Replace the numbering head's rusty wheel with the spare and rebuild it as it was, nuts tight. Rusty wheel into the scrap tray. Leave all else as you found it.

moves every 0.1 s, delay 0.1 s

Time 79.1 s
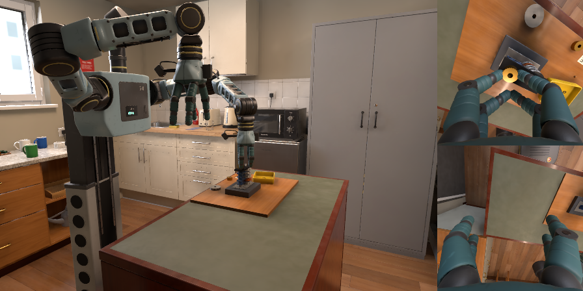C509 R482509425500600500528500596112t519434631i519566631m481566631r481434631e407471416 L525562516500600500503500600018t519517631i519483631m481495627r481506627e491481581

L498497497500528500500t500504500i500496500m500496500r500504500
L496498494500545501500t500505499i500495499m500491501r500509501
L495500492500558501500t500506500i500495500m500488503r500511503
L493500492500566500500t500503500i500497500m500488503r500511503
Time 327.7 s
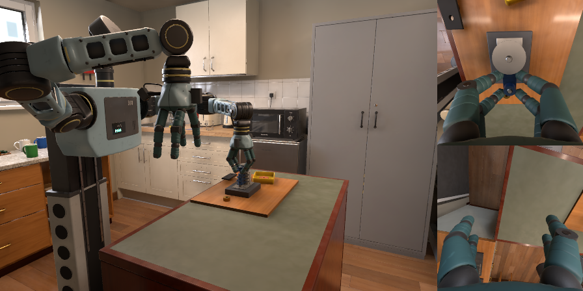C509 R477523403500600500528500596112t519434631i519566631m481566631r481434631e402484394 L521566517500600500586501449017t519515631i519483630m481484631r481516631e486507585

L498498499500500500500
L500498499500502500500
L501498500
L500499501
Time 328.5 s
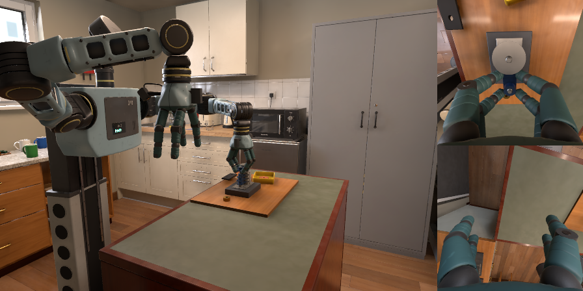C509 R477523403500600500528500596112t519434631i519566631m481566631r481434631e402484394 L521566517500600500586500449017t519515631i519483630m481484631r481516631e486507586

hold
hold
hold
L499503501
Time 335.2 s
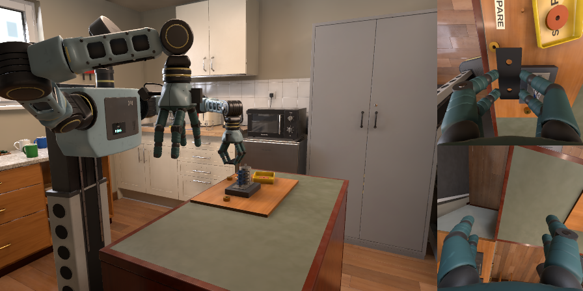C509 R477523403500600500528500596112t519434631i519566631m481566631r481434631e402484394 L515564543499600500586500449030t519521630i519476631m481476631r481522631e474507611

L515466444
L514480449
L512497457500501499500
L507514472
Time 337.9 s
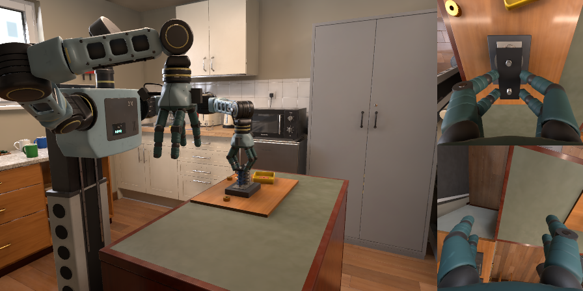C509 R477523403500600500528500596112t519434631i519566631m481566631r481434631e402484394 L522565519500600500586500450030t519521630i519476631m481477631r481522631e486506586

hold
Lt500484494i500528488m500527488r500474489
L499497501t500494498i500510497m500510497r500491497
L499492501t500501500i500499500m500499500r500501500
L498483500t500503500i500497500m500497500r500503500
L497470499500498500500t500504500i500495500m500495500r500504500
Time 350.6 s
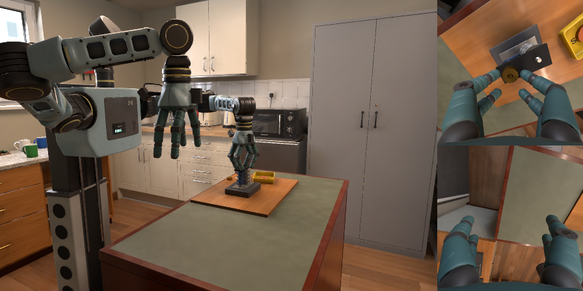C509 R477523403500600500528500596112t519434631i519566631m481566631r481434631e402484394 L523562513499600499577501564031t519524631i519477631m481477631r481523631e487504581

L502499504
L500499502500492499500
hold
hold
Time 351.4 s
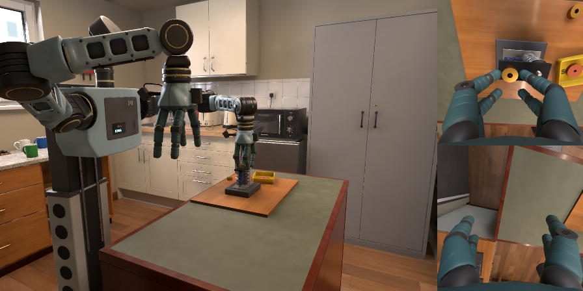C509 R477523403500600500528500596112t519434631i519566631m481566631r481434631e402484394 L524562514500600500544500590020t519517631i519482632m481484632r481516631e487504581

L498499500500504500500t500501500i500500499
L498500499500512500500t500494498i500511496m500507497r500494497
L497500498500522500500t500485493i500525488m500519489r500481490
L495500496500540500500t500475488i500536479m500530480r500471481
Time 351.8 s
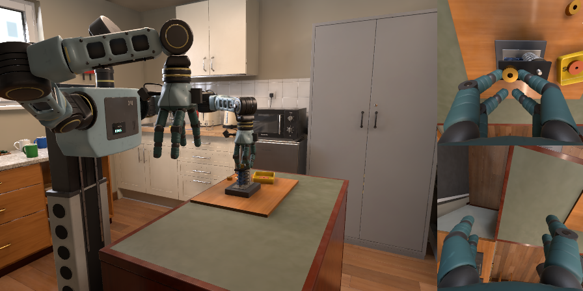C509 R477523403500600500528500596112t519434631i519566631m481566631r481434631e402484394 L524562514500600500551500586019t519517631i519482632m481491630r481510630e487504581

L492500495500555500500t500474487i500538477m500528481r500472481
L490499495500566500500
L488499497500570500500i500538477
L487499499500571500500
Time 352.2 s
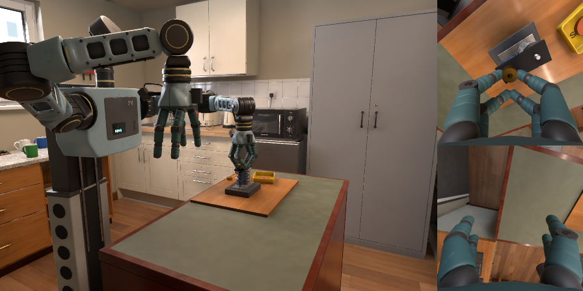C509 R477523403500600500528500596112t519434631i519566631m481566631r481434631e402484394 L522562512500600500596500529017t519516631i519483631m481496628r481505628e487505581

L487499501500572501500e499497503
L487499504500572501500
L488499506500571500500
L490499508500571500500
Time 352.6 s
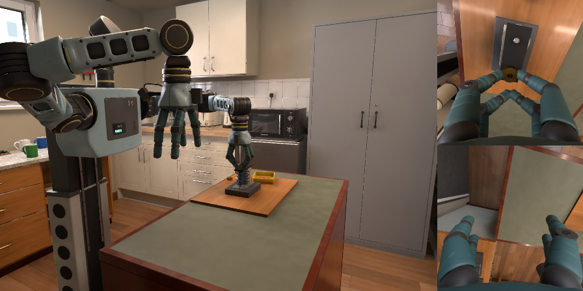C509 R477523403500600500528500596112t519434631i519566631m481566631r481434631e402484394 L518562512500600500590501457017t519516631i519484631m481496628r481505628e487504582

L491499510500571500500
L493499512500571500500
L495499512500571500500
L498499513500571500500
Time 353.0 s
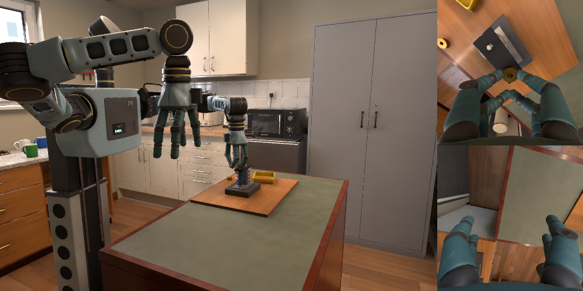C509 R477523403500600500528500596112t519434631i519566631m481566631r481434631e402484394 L516562515500600500529500404016t519516631i519484631m481496628r481505628e486505585

L500499513500572500500
L503499512500572500500
L505499511500571500500
L507499510500571500500e499499503
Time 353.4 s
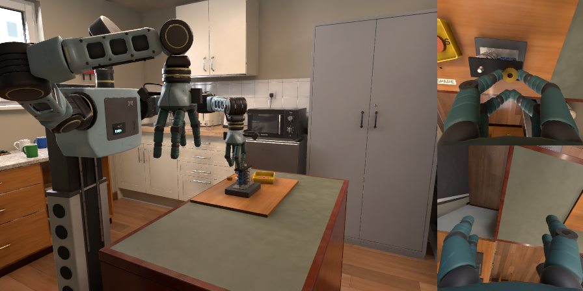C509 R477523403500600500528500596112t519434631i519566631m481566631r481434631e402484394 L516562519500600500449500414016t519516631i519483631m481496628r481505628e485506589

L508499508500567500500e500497500
L506499506500548500500
L503499503500526500500
hold
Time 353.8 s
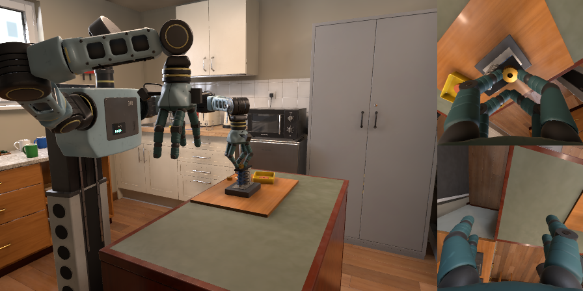C509 R477523403500600500528500596112t519434631i519566631m481566631r481434631e402484394 L519562521500600501405500470016t519516631i519484631m481496628r481505628e485505590

hold
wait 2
L499499501500499500500t500487495i500521491m500514492r500486492
L498499501500496500500t500501500i500501500m500499500r500499500
L497499500500485500500t500502500i500498500m500498500r500502500
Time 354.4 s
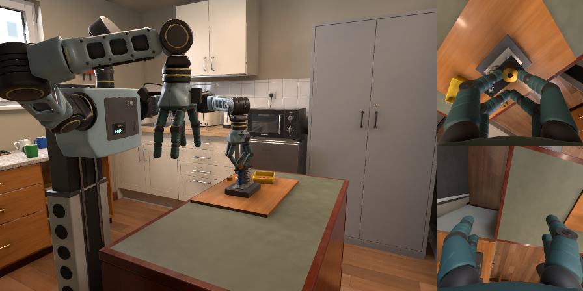C509 R477523403500600500528500596112t519434631i519566631m481566631r481434631e402484394 L519562521500600501404500471017t519516631i519483631m481495628r481506628e485505589

L495499499499472500500t500504500i500496500m500496500r500504500
L493499497499455500500t500507500i500493499m500489501r500511501
L492500495500442500500t500507500i500493499m500487502r500513502
L492500493500434500500t500503500i500497499m500488502r500512502
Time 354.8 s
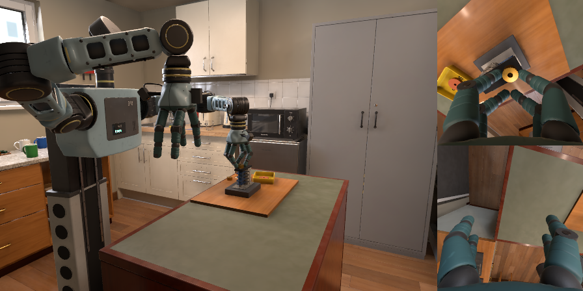C509 R477523403500600500528500596112t519434631i519566631m481566631r481434631e402484394 L518562520500600500416500446025t519521631i519479632m481491628r481510628e485505590

L493500491500431500500m500492502r500508502
L495500490500430500500i500501500m500495501r500505501
L497500490500429500500
L500500490500429500500e503497488
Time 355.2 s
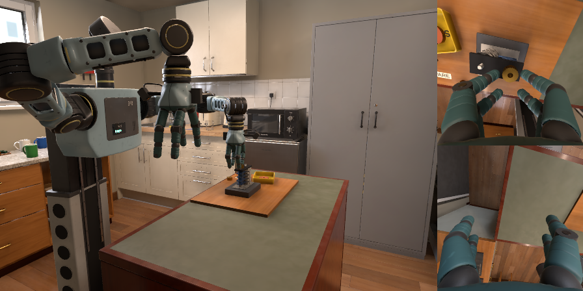C509 R477523403500600500528500596112t519434631i519566631m481566631r481434631e402484394 L516562517500600500478500402032t519524631i519476631m481479631r481521631e485505588

L503499491500429500500
L505499491500430500500m500499500
L507499492500430500500
L508499494500430500500
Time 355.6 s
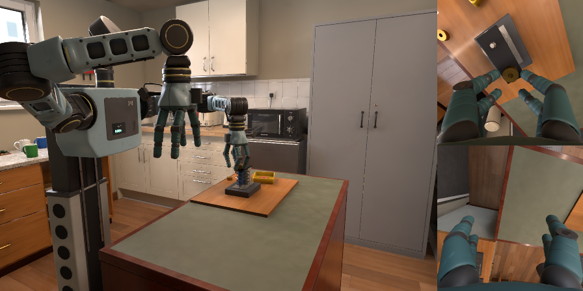C509 R477523403500600500528500596112t519434631i519566631m481566631r481434631e402484394 L516562514499600500557500418032t519524631i519476631m481478631r481523631e486505584

L509499496500429500500
L510499499500429500500
L510500501500430499500
L510500503500430499500
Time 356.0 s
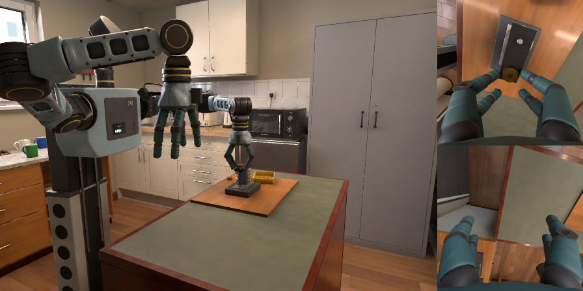C509 R477523403500600500528500596112t519434631i519566631m481566631r481434631e402484394 L520562512499600500599501487032t519524631i519476631m481477631r481523631e487505581

L509500505500430500500
L508499507500429500500e500497499
L506500509500433500500e500497501
L504500507500452500500e500496500
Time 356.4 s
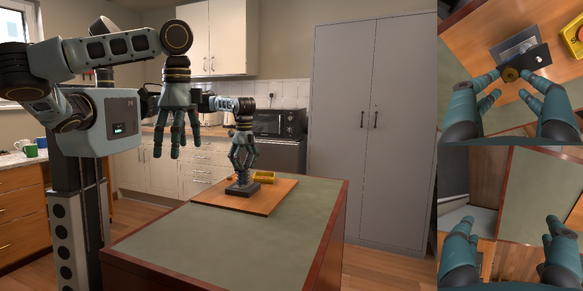C509 R477523403500600500528500596112t519434631i519566631m481566631r481434631e402484394 L523562513500600500570500571032t519524631i519476631m481477631r481523631e487504581

L502500505e500499500
hold
hold
L499499501500500500500
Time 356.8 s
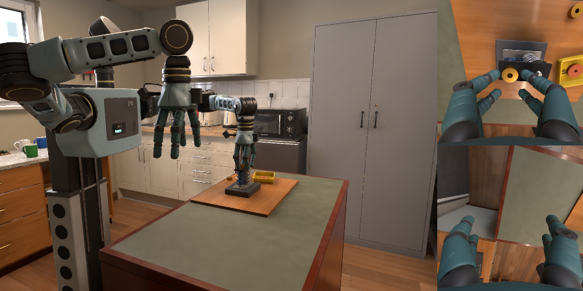C509 R477523403500600500528500596112t519434631i519566631m481566631r481434631e402484394 L525562514500600500544500590032t519524631i519476631m481477631r481523631e487504581

hold
Lt500488500i500511500m500511500r500489500
L498500500500501500500
L498500500500502500500t500488500i500512500m500511500r500489500
L498500500500503500500t500495497i500509496m500507497r500493497
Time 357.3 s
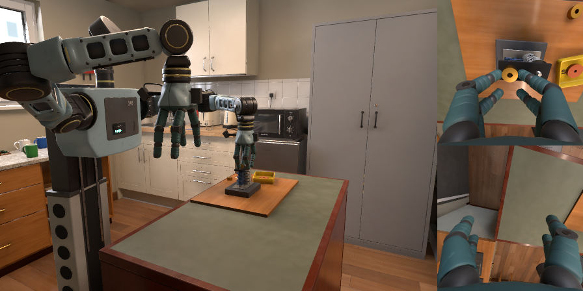C509 R477523403500600500528500596112t519434631i519566631m481566631r481434631e402484394 L525562514500600500544500590020t519517632i519482631m481483631r481517631e487504581

L498500500500508500500t500486492i500523488m500518490r500482490
L497500498500516500500t499478487i500534479m500528482r500472482
L496499497500531500500t499477487i500534479r500475483
L493499495500548500500t500475488i500536479m500523485r500477485
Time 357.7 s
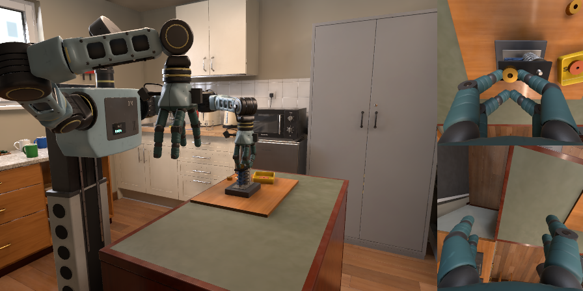C509 R477523403500600500528500596112t519434631i519566631m481566631r481434631e402484394 L524562514500600500552500586017t519516630i519483631m481494627r481505627e487504581

L491499495500561500500
L489499496500568500500
L488499498500571500500
L487499500500571500500
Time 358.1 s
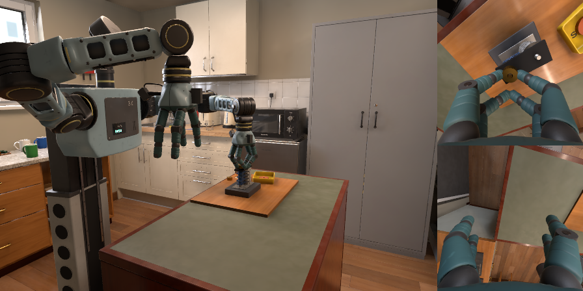C509 R477523403500600500528500596112t519434631i519566631m481566631r481434631e402484394 L522562512500600500596500529017t519516630i519484631m481495626r481505626e487505581

L487499503500571500500
L488499505500571500500
L489499507500571500500
L490499509500572500500e498498509
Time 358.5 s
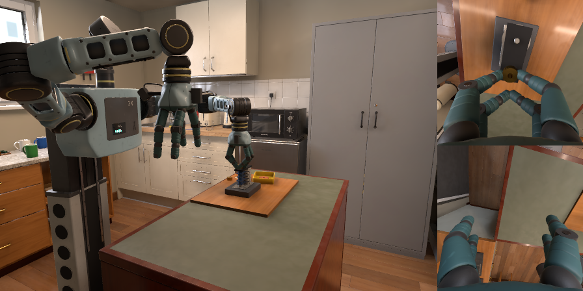C509 R477523403500600500528500596112t519434631i519566631m481566631r481434631e402484394 L518562512500600500591500458017t519516630i519484631m481495626r481505626e486505582

L492499511499572500500
L494499512500571500500
L497499512500571500500
L499499512500571500500
